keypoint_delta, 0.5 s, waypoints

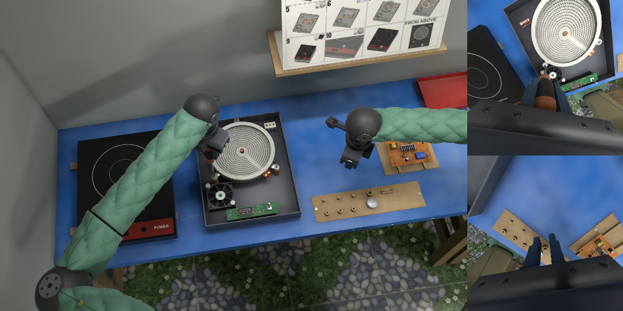R 275 1297 647, 0 100 0, 44 0 90, 17. L -122 1208 641, 0 100 0, 88 0 -48, 29. Base. Camera 1415, -4 89 46, 100 5 0

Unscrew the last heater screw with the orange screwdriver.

R501500500499500500499500500 L500500500456500503544500496 B500500500
